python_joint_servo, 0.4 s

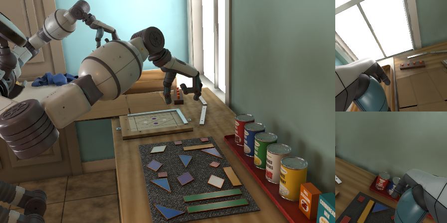R joints 133 68 -78 103 79 -74 45, 782 -376 245, 3 17 -99, 99 -10 1, 53, tips 22 5 153, 22 102 152, 8 54 93. L joints 129 86 -62 119 86 -85 47, 616 439 294, 3 -17 -99, -98 -18 0, 56, tips 22 -4 153, 22 -108 155, 8 -55 93. Torso joints 293. Camera 448 -1509 641, 22 91 -35, 97 -26 -6
right.servo_j([2.328, 1.191, -1.357, 1.805, 1.376, -1.298, 0.790])
right.gripper.move(0.053)
right.move_thumb(0.022, 0.005, 0.153)
right.move_index(0.022, 0.102, 0.152)
right.move_middle(0.008, 0.054, 0.093)
left.servo_j([2.249, 1.495, -1.080, 2.079, 1.500, -1.483, 0.822])
left.gripper.move(0.056)
left.move_thumb(0.022, -0.004, 0.153)
left.move_index(0.022, -0.108, 0.155)
left.move_middle(0.008, -0.055, 0.093)
torso.move(0.293)

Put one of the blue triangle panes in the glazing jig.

right.servo_j([2.271, 1.215, -1.394, 1.838, 1.337, -1.222, 0.805])
right.gripper.move(0.033)
right.move_thumb(0.023, 0.022, 0.136)
right.move_index(0.024, 0.092, 0.136)
left.servo_j([2.248, 1.495, -1.081, 2.079, 1.499, -1.482, 0.822])
left.gripper.move(0.032)
left.move_thumb(0.023, -0.022, 0.137)
left.move_index(0.024, -0.090, 0.135)
